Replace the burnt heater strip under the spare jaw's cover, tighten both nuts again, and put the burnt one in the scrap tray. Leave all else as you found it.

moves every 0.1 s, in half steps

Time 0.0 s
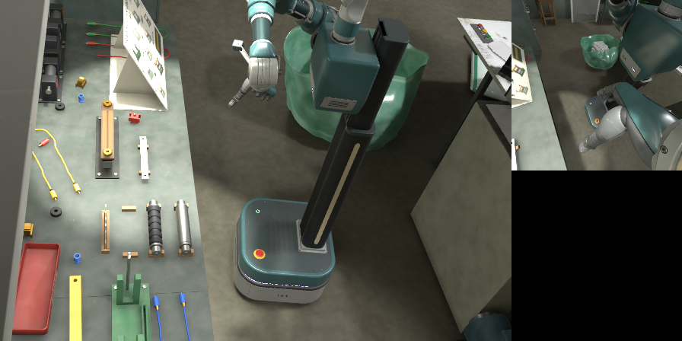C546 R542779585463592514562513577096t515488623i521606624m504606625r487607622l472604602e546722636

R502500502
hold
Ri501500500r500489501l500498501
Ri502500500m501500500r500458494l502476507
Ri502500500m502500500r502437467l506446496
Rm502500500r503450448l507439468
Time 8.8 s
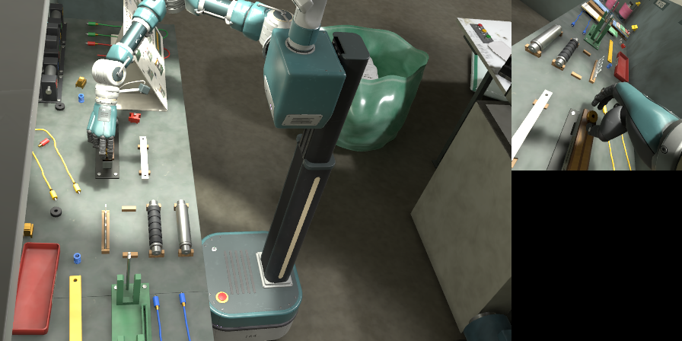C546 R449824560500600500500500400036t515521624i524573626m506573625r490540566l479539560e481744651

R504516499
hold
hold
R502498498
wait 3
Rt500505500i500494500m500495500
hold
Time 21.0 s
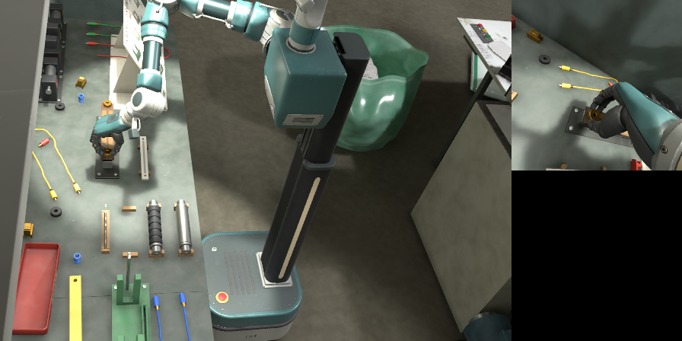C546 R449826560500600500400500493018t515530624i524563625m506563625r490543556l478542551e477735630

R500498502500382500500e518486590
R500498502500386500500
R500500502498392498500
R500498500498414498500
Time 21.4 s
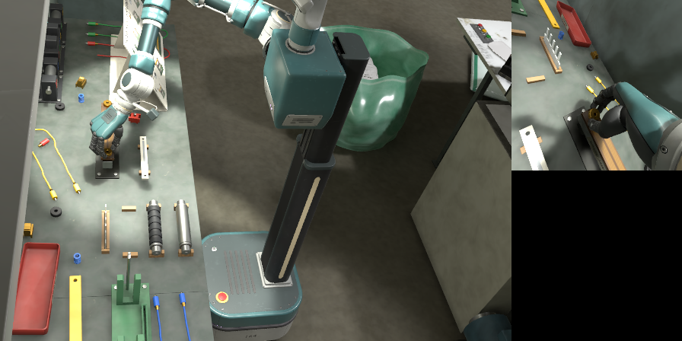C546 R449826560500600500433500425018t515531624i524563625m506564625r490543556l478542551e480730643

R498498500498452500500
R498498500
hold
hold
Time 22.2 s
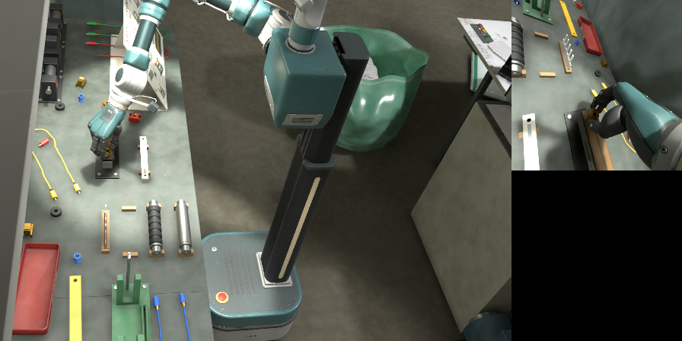C546 R449825560500600500444500417021t515529624i524565625m506565625r490543556l478542551e480726642

R502496498500528500500t499499500i500502500m500502500e498550529
R504498497500556500500t500498500i500502500m500503500e498582537
R502498500500588500500t500495500i500504500m500505500r500498502l500499502
R500496498498608502500r500497504
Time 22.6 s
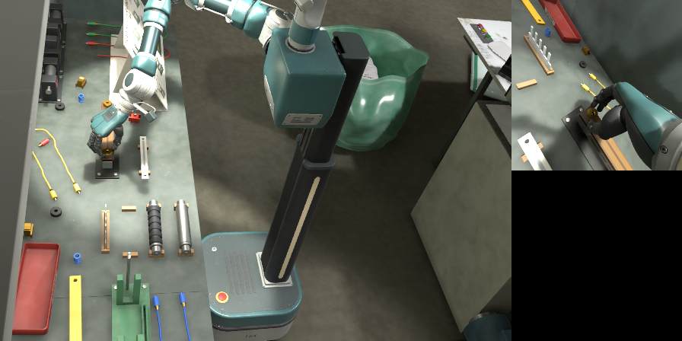C546 R449825561501600500419501442027t515526624i524568625m506568625r490543557l478542551e480737647

R501496494498618502500i499503500r500498507l501498505
R501498496500620502500l500499503e480532416
R502500498502620502500r500500504
R504500497502620502500r500500502l501499503e487518395
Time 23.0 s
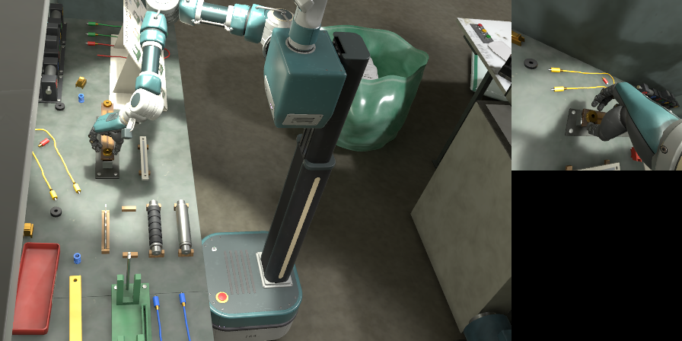C546 R448825560500600499402500520033t514523624i523571625m506571625r490540563l478540556e477745632

R504500497502620500500m501500500r500500502
R502498498502620500500r500500502l501499503
R502498500500620500500
R504502499502618500500l500500501e510524423
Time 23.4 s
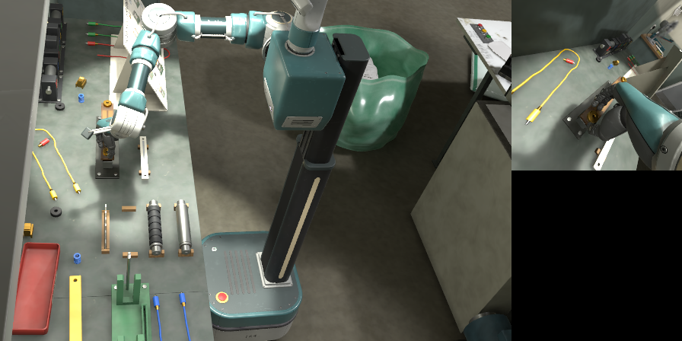C546 R448825560500600499459501591033t514523624i523571625m507571625r490540566l479539559e476751615

R504502499502618500500e512496425
R504500497500618502500e510498434
R502500498500618502500
R502498500500618500500
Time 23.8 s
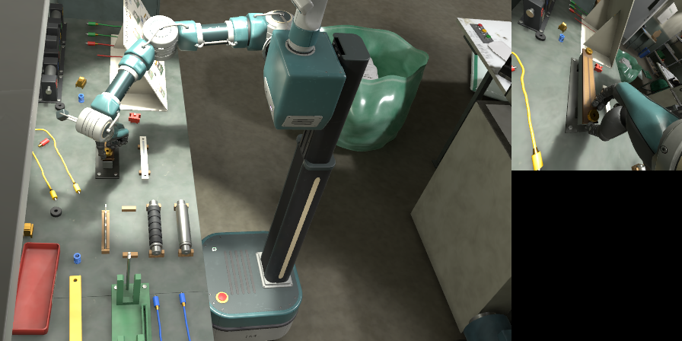C546 R448825560500600500540500592033t514523624i523571625m507571625r490540566l479539559e479753603

R502496500500618500500
R504500501500618502500
R502500502500618502500
R502502502500618502500
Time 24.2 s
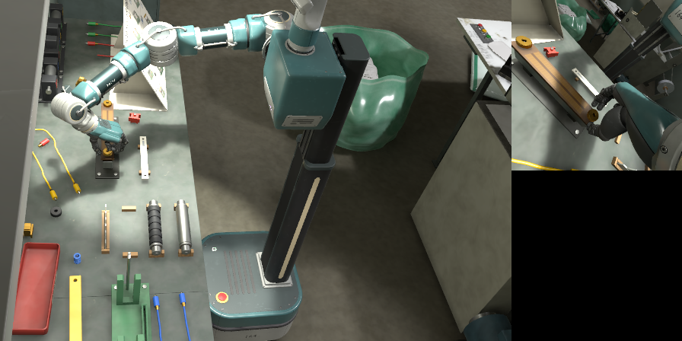C546 R448825560500600500595500532033t514523624i523571625m507571625r490540566l479539559e479759604

R502502502500618502500
R504500501498618502500
R504500501498618502500
R504500499498620502500
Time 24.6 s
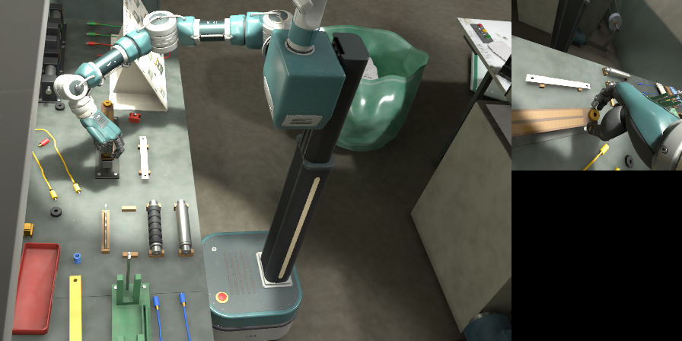C546 R448825560500600500588500452033t514523624i523571625m507571625r490540566l479539559e478762624

R504500497498620502500e515500621
R504502497498618502500
R504500497498610502500
R504502497498604502500e518470576
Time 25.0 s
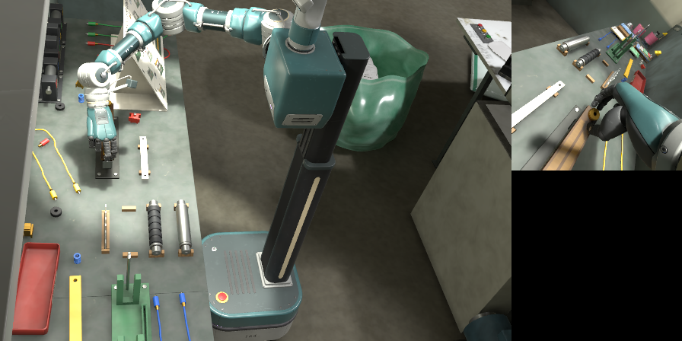C546 R448826560500600500526500404033t514523624i523571625m507571625r490540566l479539559e482761647

R504500497498576502500e510454549
R506500497498538500500
hold
hold
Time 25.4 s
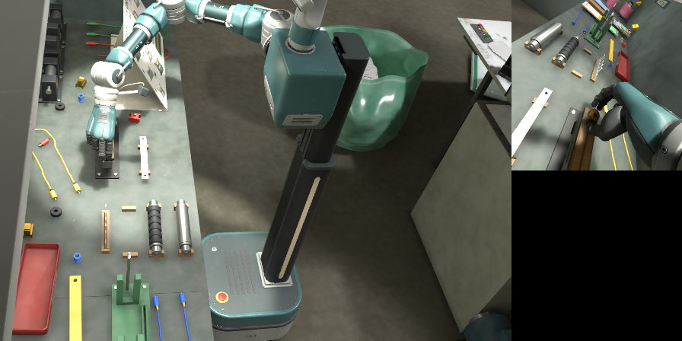C546 R448826560500600500501500400033t514523624i523571625m507571625r490540566l479539559e483755653

hold
hold
Rt501501500i500499500m500499500
Rt501505500i500495500m500495500
hold
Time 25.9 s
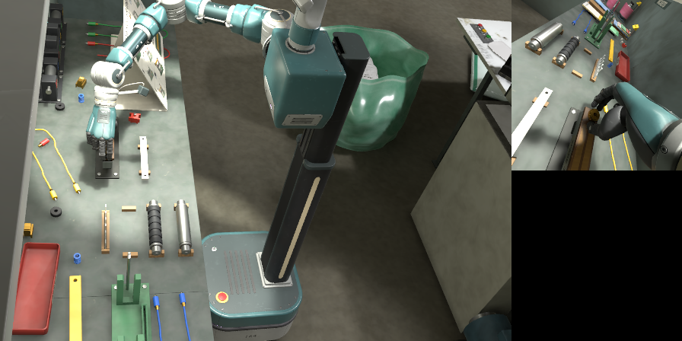C546 R449826560500600500501500400030t515524624i523569625m507569625r490540566l479539559e483755653

Rt500505500i500495500m500495500
Rt500504500i500495500m500495500
Rt500504500i500495500m500495500
Rt500501500i500499500m500499500
Rt500509498i500497499m499496498r500500499l500500499
Rt501516495i499493497m499493496r500500497l500500497
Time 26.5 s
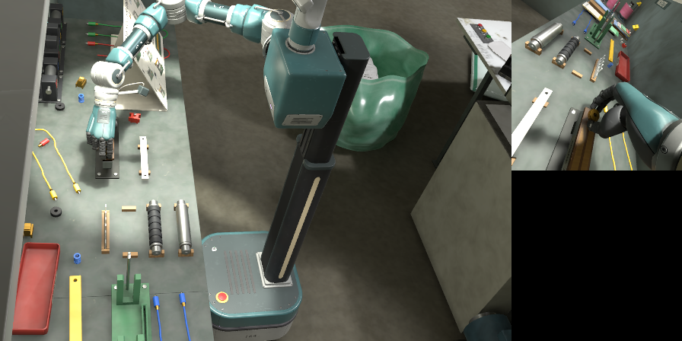C546 R449826560500600500501500400021t515528625i524564626m507564626r490540566l479539559e483755653

Rt502519494i499491497m499491496l501500497
Rr500500497
R502498500500482502500t501518494i498490497m500490496r500500497l501501498
R502498500500456500500l500500498
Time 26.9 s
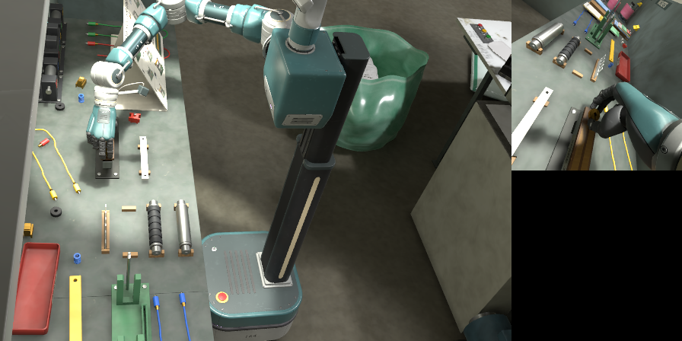C546 R449826560500600500502500400018t516530624i524563625m506563625r490540563l479539556e483756653

R502498498500426500500t500512497i499493498m500493498r500500497l500500498
R502498498502400500500t499513497i499492498r500500497l500500498
R502498498502384500500t499513496l500501498
R502496498500380498500m500492497r500501497l500501498
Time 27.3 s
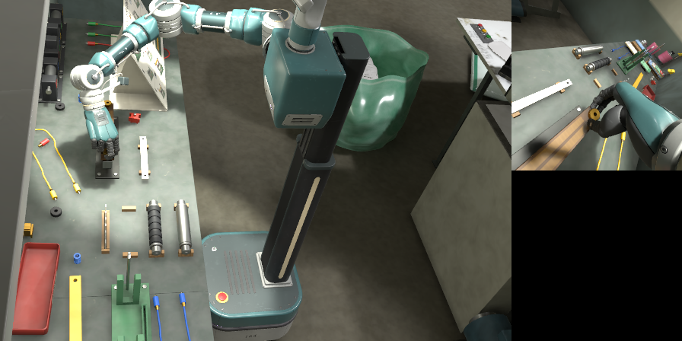C546 R448826560499600500555501416018t516530624i524564625m506563626r490540559l479539553e479760638

R504496499500380498500t499515495i498491497
R504496499502380500500t499517494i498490497m500491496l500501499
R502496500502380502500t500518494r499501499
R502496500502380500500t500518494l500501499
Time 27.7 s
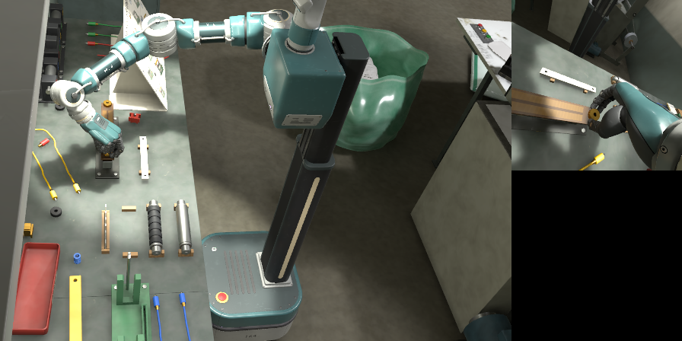C546 R449826560500600499600500495018t516530624i523563625m506563625r490541557l478541551e478760614

R502496500502380500500r499501499
R502494500502380502500
R502494502502380502500
R502494502502380502500
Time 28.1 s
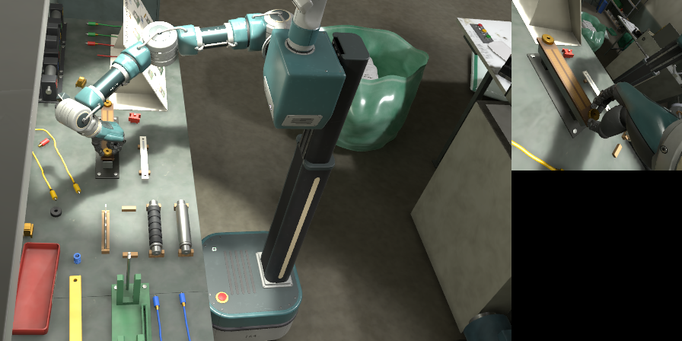C546 R449826560500600499571500570018t516530624i523563625m506563625r490542556l478541551e479756602

R500494500502380502500
R500496502502380500500
R500496502502382500500
R500496502500382500500
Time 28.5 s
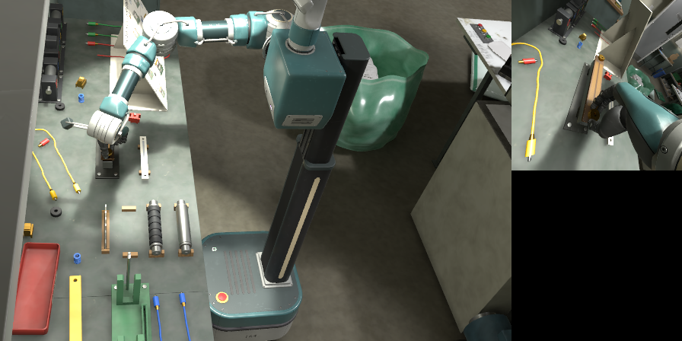C546 R449826560499600500495500600018t516530624i523563625m506563625r490542556l478541551e478749605

R500496502500382500500
R500496502500382498500
R500496500502382498500e496468574
R500496500500382500500
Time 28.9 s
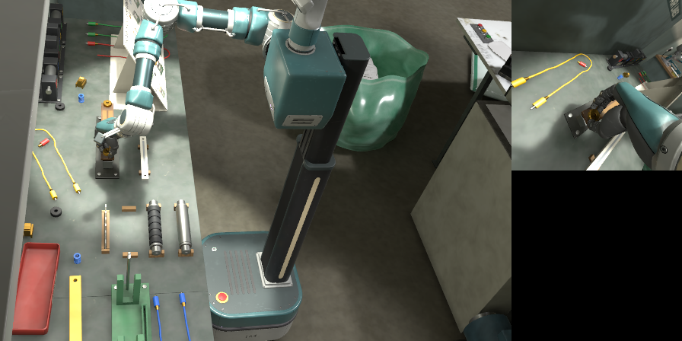C546 R449826560500600500430500571018t516529624i523562625m506562625r490542556l478541551e476740617

R500496500500382500500
R500496500500382500500t499519494r500501500
R500496500500380498500
R500496500500380498500
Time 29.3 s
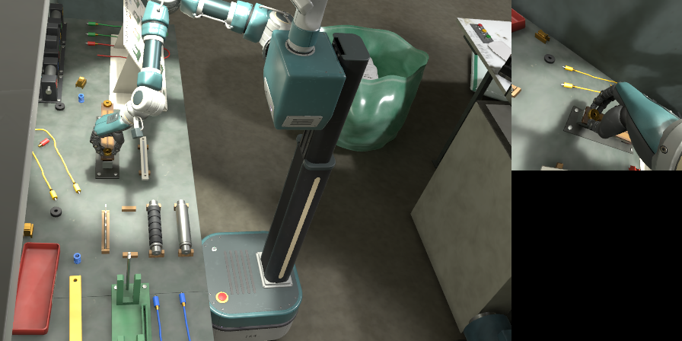C546 R449826560500600501401500486018t516529624i523562625m506562625r490543556l478541551e478734634

R500498500498386498500e516468564
R502498500498394498500
R502498500500410498500
R500498500498448500500
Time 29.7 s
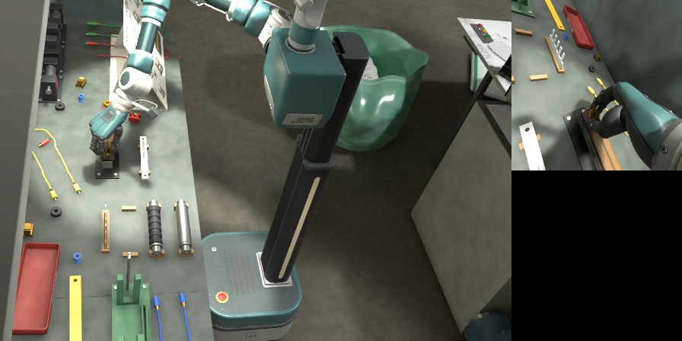C546 R449826560500600501437501422018t515530624i524563626m506563625r490543556l478541551e480725641

R500496500498482500500
hold
hold
Rt499516495m500492497
R500494500t499507498i499496499m500497499
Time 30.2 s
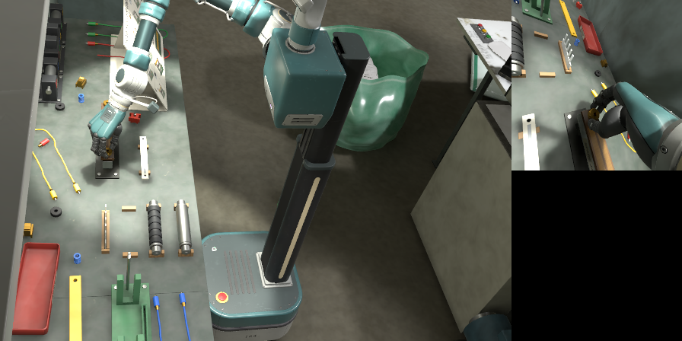C546 R449825560499600500444500417018t515530624i524563626m506563625r490543556l478541551e481723640

Rt500499500i500501500m500501500
R502496498500504500500i500501500e499510506
R503498495500528500500t500498500i500501500m500501500e497552535
R504498497500556500500t500499500i500502500m500502500e496580541
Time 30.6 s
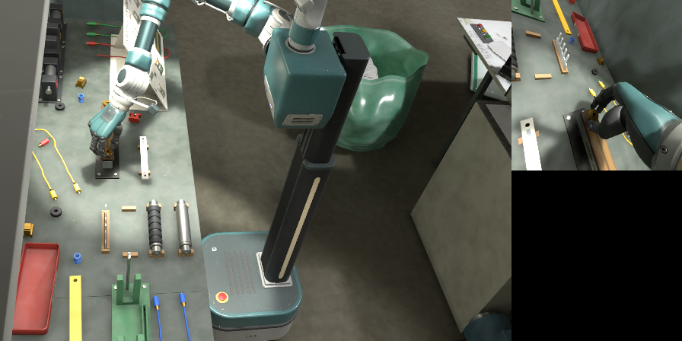C546 R449825560500600500434500425023t515527624i524566626m506565625r490543556l478541551e480727643

R502496500500588500500t500497500i500504500m500504500
R502496498500608502500t500495500i500505500m500506500r500499502l500500503
R501496496500618502500t500496500r500498506l500499503
R503500495500618502500r500499504l501498506e480532416
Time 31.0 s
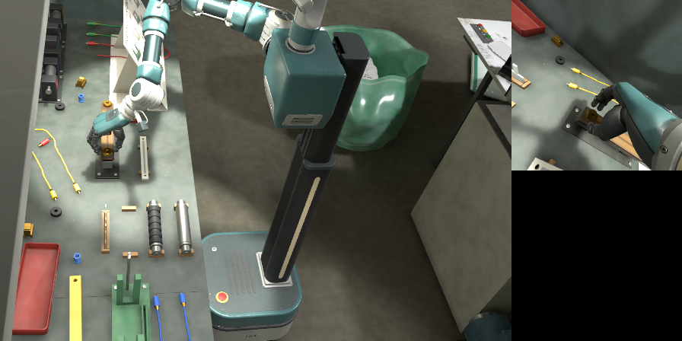C546 R449824560500600500402500479032t515524624i524570626m506570626r490541559l478541553e478739640

R502500498500620502500l500499504
R502500498500620502500r500500502l500500503
R504502497502620502500l500500502e495534406
R504500497502620502500r500500502e501530407
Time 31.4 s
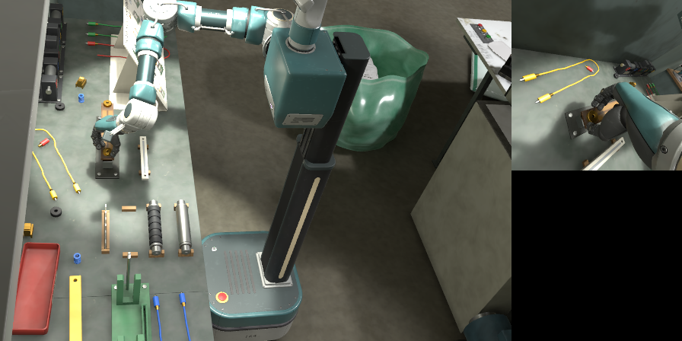C546 R448825560499600500425500566033t515523624i524571626m506571626r490541562l478540558e476746622

R504498497502620502500r500500502l501500501
R504498497500618500500r500500502l501500501e508524426
R506504499500618500500r500500502e509520430
R502498500500618500500e510504438
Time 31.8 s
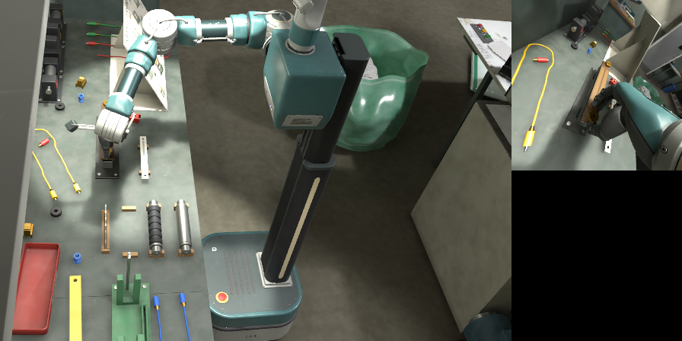C546 R449825560500600500489500599033t515523624i524571626m506571626r490541565l479540559e477751607

R502498500500618502500r500499501l500499501
R502498500500618502500r500499501e509524466
R504502499500618500500
R502498500498618502500
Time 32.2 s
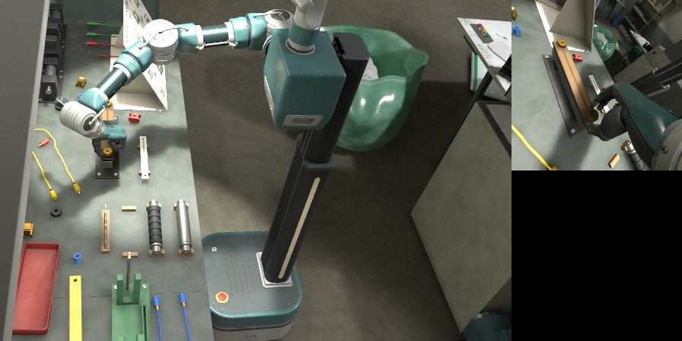C546 R449825560500600500574500568033t515523624i524571626m506571626r490540566l478539560e479755601

R502500502500618502500
R502500502500618502500
R502500502500618502500
R504500501498618502500
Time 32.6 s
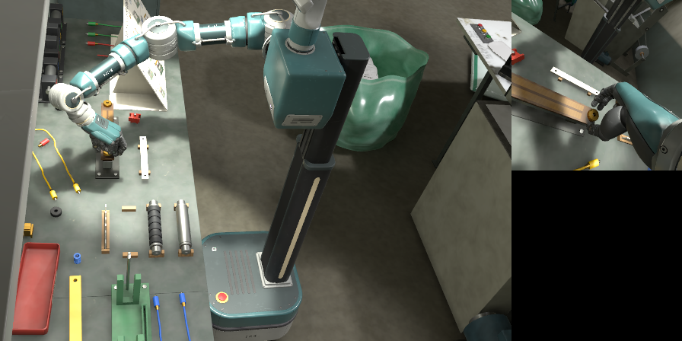C546 R449825560500600501600500491033t515523624i524571626m506571626r490540566l478539560e478759612

R504500501498618502500
R504500499498618502500e508504626
R504500499498620502500
R504500497498620502500
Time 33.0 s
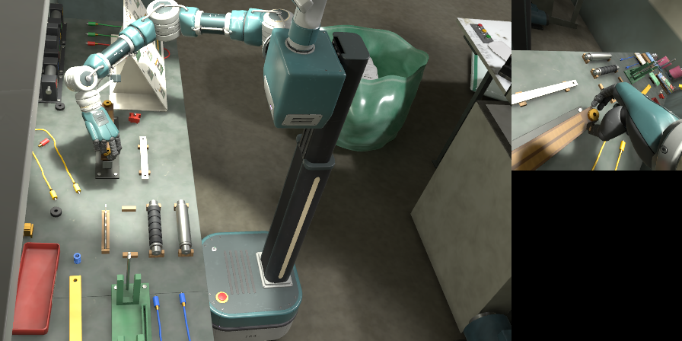C546 R448825560500600501560501420033t515523624i524571626m506571626r490540566l478539560e479760637

R504502499498614502500
R504502497499608504500e513438571
R506500497498574502500
R506496497498534502500e500462510
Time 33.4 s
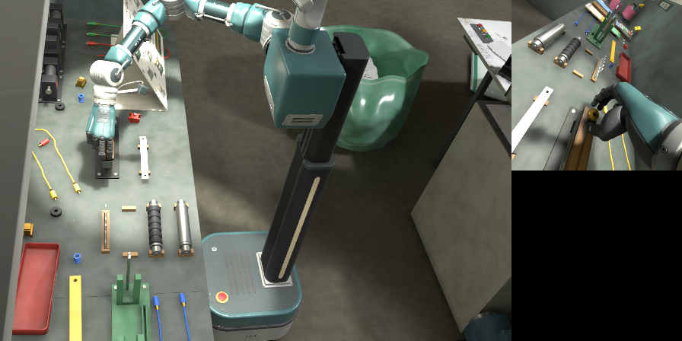C546 R449825560500600500502500400033t515523624i524571626m506571626r490540566l478539560e482751652

hold
hold
R504502499
Rt500504500i500494500m500495500
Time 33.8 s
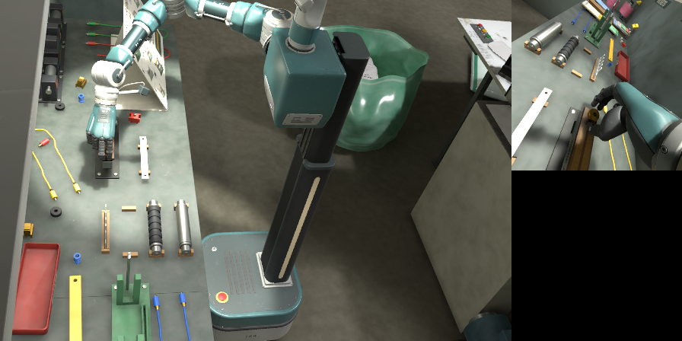C546 R448825560499600500501500400033t515523624i524571626m506571626r490540566l478539560e482749652

Rt500505500i500493500m500494500
R504500497i500493499
Rt500504500i500493499m500494499
Rt500504500i500493500m500494500
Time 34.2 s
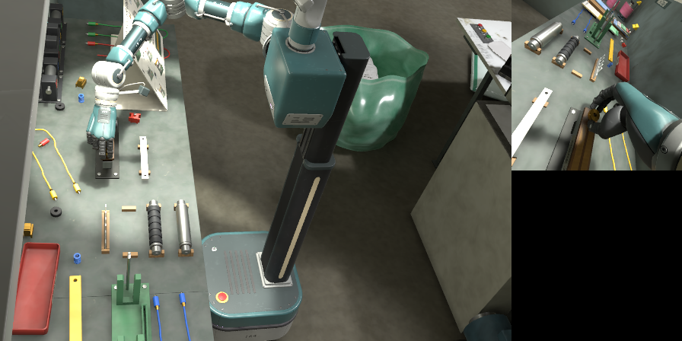C546 R449825560499600500501500400021t515528624i524563626m506564625r490540566l478539560e482749652

Rt500499500i499500500
Rt501506499i499498499m500498499l501500499
Rt501513496i499494497m500496497r500500497l501501498
Rt502515496m500495497l501500497
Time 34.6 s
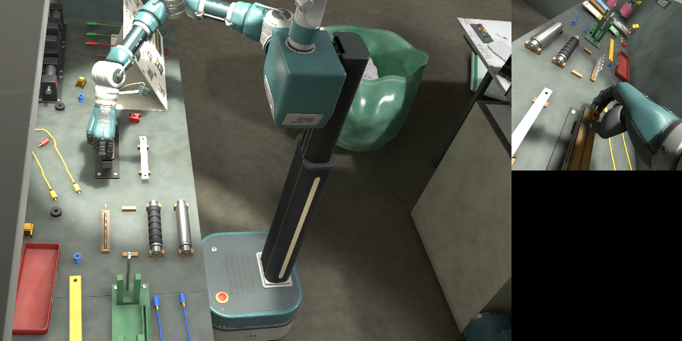C546 R449825560499600500501500400018t515529624i524562625m506563625r490540564l479539558e482749652

Rt501512496r500500497l501500497
R502500500500488500500t501511497r500500497l501500497
R502498500500462500500i498493498r500500497
R502498500500434500500r500500497l500500498
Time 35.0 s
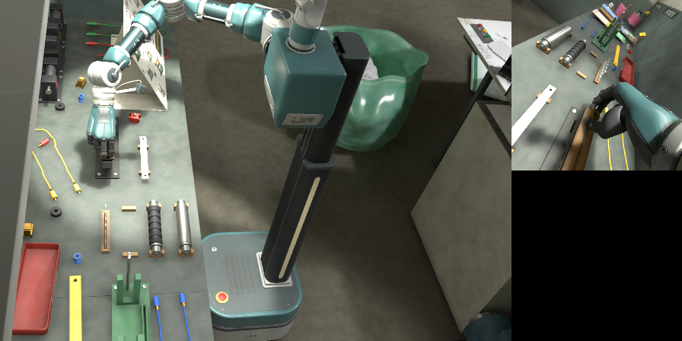C546 R449825560499600500511500401018t515530624i524563625m506563625r490540561l479539555e481752651

R502500500500406500500t501512497m500494497r500501497l500500498
R502498500500388498500i499492497m500493497l500500498
R502498498500380498500t501513496i499491497r500501498l500501498
R502498498502380500500t501514496m500492497r500501498
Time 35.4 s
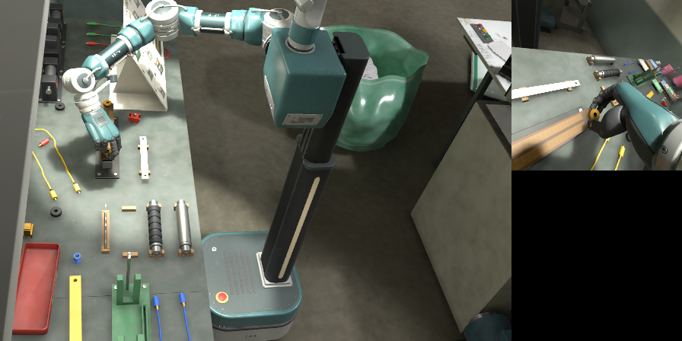C546 R448826560500600499581500441018t516530624i524563625m506563625r490541558l479540552e478758634

R502496500502380500500t501516495i498490497l500501499
R502496500502380500500t500516495r500501499l500501499
R502496500500380500500
R502496500500380500500r499501499l500501499
